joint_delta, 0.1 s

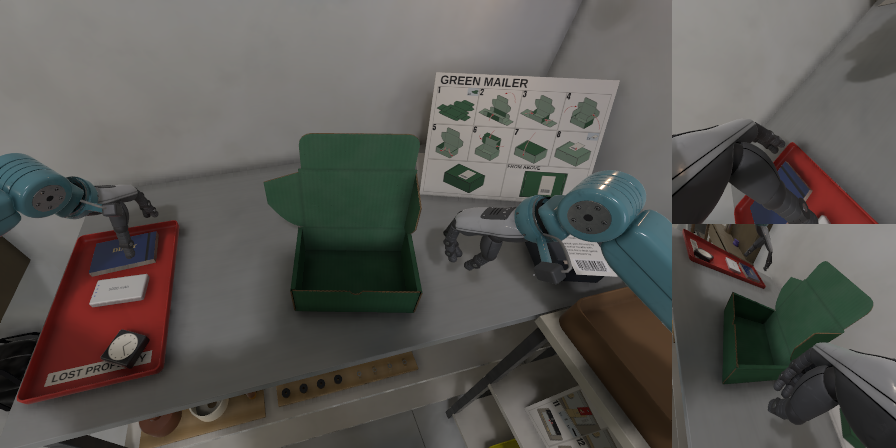R joints 30 46 -26 114 60 -73 -7, 459 -220 957, 0 1 -100, 72 70 1, 12, tips 15 33 125, 21 61 126, 4 60 125. L joints 57 62 -62 90 57 -54 34, 546 390 931, -6 -4 -100, -100 -5 6, 95, tips 15 8 124, 21 -102 125, 4 -102 125. Torso joints 356. Base. Head 0 48. Camera 131 0 1411, 67 0 -74, 0 -100 0

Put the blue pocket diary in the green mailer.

R500500500500500500500501t500499500i500500500m500500500 L506510486443471527540499t500499500i500499500m500501500 B500500500
